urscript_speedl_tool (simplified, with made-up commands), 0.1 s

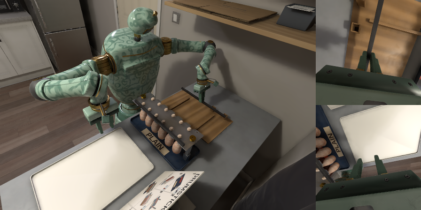R -177 510 402, 0 100 0, -76 0 -65, 36. L 329 671 787, 17 97 -20, -76 0 -65, 12. Base. Camera 754, 4 68 73, 100 -6 0

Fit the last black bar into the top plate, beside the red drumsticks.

right: speedl(in_tool([0.000, 0.000, 0.000, 0.00, 0.00, 0.00]), a=5)
right: rq_move(173)
left: speedl(in_tool([0.044, 0.177, -0.117, 0.00, 0.00, 0.00]), a=5)
left: rq_move(255)
set_base([0.000, 0.000, 0.00])
